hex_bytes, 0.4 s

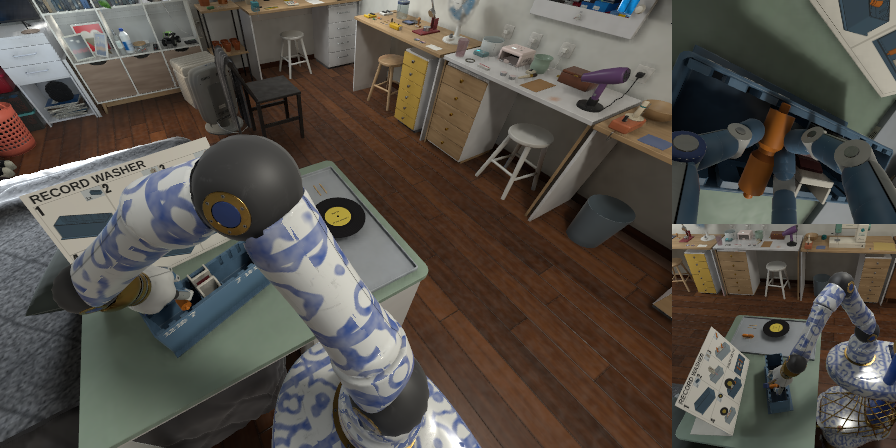R -354 584 320, -3 89 46, 70 -31 65, 13, tips 0 -26 147, 7 5 145, -8 5 145. Base. Camera 705, 0 75 66, 100 0 0

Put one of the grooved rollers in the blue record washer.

7E77F28437FE7FE836FFF800800800800800800800800800800800800
